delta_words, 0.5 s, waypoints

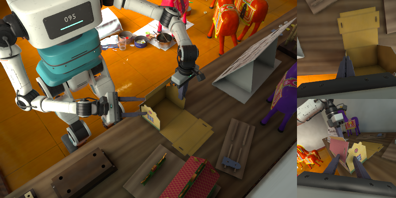R -25 867 666, 93 27 25, 12 43 -90, 54. L 155 864 724, 0 100 0, -72 0 -70, 2. Base. Camera 951, 0 77 63, 100 0 0

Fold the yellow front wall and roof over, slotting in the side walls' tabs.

R right 5 down 6 near 4 tipaway 10 ccw 2 tipleft 9 close 1 L away 1 tipaway 0 close 2 B500500500
